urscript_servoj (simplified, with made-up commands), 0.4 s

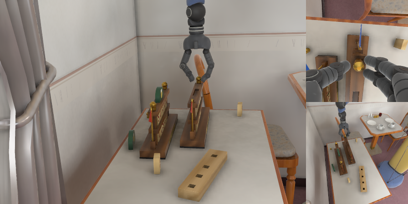R joints 87 74 -109 99 -69 -3 -48, 627 -622 180, -1 2 -100, -95 30 2, 27, tips 0 -25 176, 15 24 178, -15 24 178. Torso joints 862. Base. Camera 978 854 541, -10 -95 -29, -99 12 -5
servoj([1.5271, 1.2945, -1.8998, 1.7256, -1.2075, -0.0479, -0.8406])
rq_move(210)
set_thumb([0.000, -0.025, 0.176])
set_index([0.015, 0.024, 0.178])
set_middle([-0.015, 0.024, 0.178])
set_torso([0.862])
set_base([0.000, 0.000, 0.0000])

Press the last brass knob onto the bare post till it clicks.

servoj([1.5751, 1.3014, -1.8598, 1.7368, -1.2891, -0.0340, -0.8504])
set_base([0.000, 0.000, -0.0001])
